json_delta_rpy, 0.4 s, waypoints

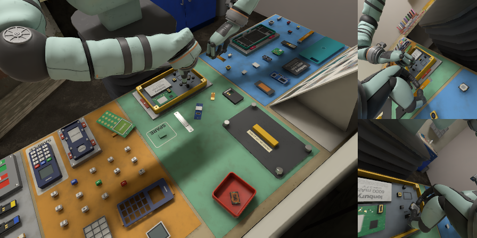R 353 33 42, 0 1 -100, -71 70 0, 7, tips 15 25 90, 15 52 92, 6 38 53. L 355 155 59, 0 0 -100, 0 100 0, 1, tips 15 -28 91, 15 -46 92, 5 -36 58. Base. Camera 771 -242 500, -53 28 -80, 57 82 -9

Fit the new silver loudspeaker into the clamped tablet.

{"right": {"position": {"x": -30.3, "y": 6.1, "z": -0.5}, "rotation": {"roll": -0.6, "pitch": 0.3, "yaw": 30.4}, "grip": 0.00, "thumb": {"thumb_x": 0.6, "thumb_y": 6.9, "thumb_z": -3.0}, "index": {"index_x": 1.0, "index_y": -6.0, "index_z": -3.0}, "middle": {"middle_x": 0.0, "middle_y": 0.0, "middle_z": -0.1}}, "left": {"grip": 0.00, "thumb": {"thumb_x": 1.1, "thumb_y": -4.3, "thumb_z": -1.6}, "index": {"index_x": 0.6, "index_y": 4.5, "index_z": -2.4}, "middle": {"middle_x": 0.0, "middle_y": -0.1, "middle_z": 0.0}}}
